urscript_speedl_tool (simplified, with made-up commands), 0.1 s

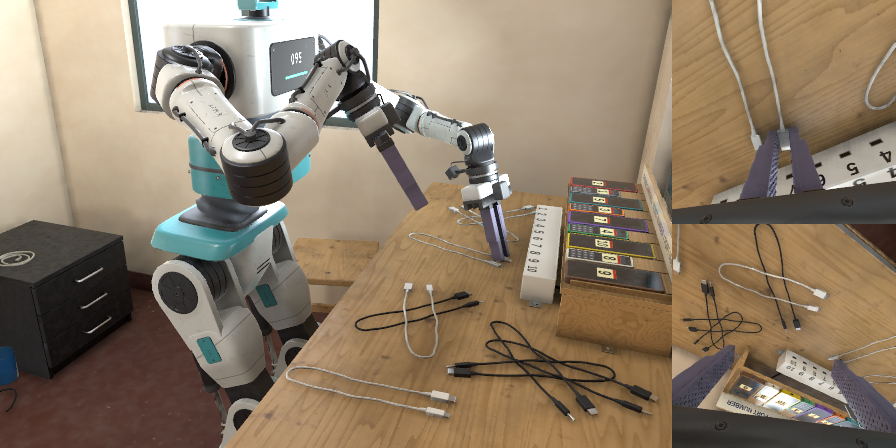R 137 333 987, 52 85 -6, -2 8 100, 128. L 364 541 1175, 25 94 -23, 68 0 74, 15. Base. Camera 557, 0 37 93, 100 0 0

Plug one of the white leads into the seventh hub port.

right: speedl(in_tool([0.000, 0.000, 0.000, 0.00, 0.00, 0.00]), a=5)
right: rq_move(0)
left: speedl(in_tool([-0.033, 0.000, -0.093, 0.00, 0.00, 0.00]), a=5)
left: rq_move(254)
set_base([0.000, 0.000, 0.00])
